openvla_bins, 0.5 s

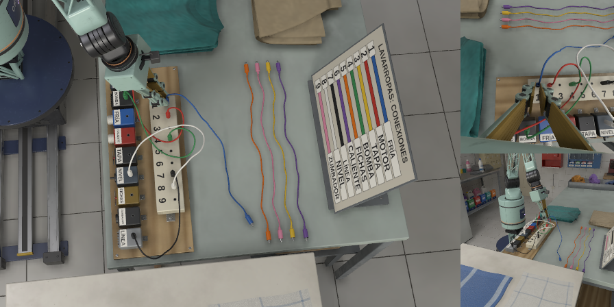R -194 -156 1745, 30 35 89, -7 94 -34, 11. Base. Camera 1686, 4 -34 -94

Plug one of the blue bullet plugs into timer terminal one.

128 133 142 128 128 128 0 128 128 128
